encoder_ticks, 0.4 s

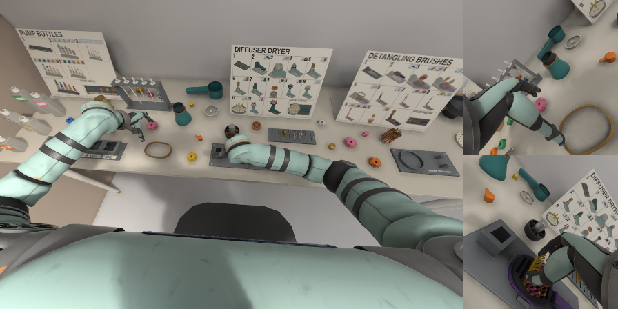R joints 45 19 -67 103 44 -113 117, 414 5 62, 0 -2 -100, 100 -3 0, 23, tips 14 14 104, 12 64 105, 5 36 58. L joints 10 61 -13 109 64 -72 49, 454 381 116, -1 0 -100, -100 2 1, 81, tips 13 10 103, 18 -89 104, 3 -89 105. Torso joints 300. Base. Camera 95 6 630, 46 3 -89, 7 -100 0
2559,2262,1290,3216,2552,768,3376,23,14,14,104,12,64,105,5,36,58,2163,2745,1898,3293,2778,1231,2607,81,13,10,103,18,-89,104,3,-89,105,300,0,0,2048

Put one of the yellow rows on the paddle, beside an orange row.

2553,2246,1265,3171,2516,792,3374,8,14,18,104,12,60,105,5,36,59,2163,2745,1898,3293,2778,1231,2607,81,13,10,103,18,-89,104,3,-89,105,300,0,0,2048
